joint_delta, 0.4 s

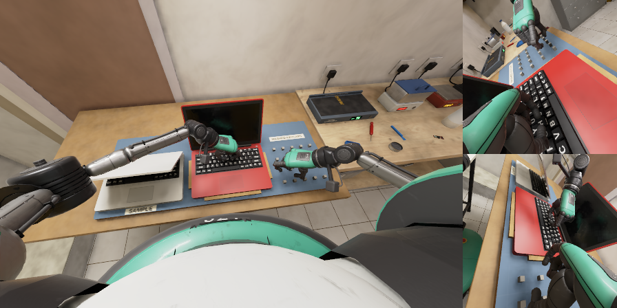R joints -26 62 -5 119 76 -46 -45, 305 -250 912, 1 0 -100, 50 87 0, 28, tips 16 17 106, 16 76 108, 6 44 74, -10 40 66, -22 39 60. L joints 49 25 -79 82 78 -48 -41, 409 -35 884, 0 1 -100, -6 100 1, 5, tips 17 -32 107, 18 -59 108, 6 -44 64, -10 -42 58, -22 -41 52. Torso joints 420. Base. Head -7 58. Camera 71 -8 1465, 53 -6 -85, -11 -99 0

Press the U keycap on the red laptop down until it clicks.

R500500500500500500500501t500500500i500500500m500500500r500500500l500500500 L500499500499499500500498t500500499i500501500m500500500r500500500l501501501 B500500500 E500500
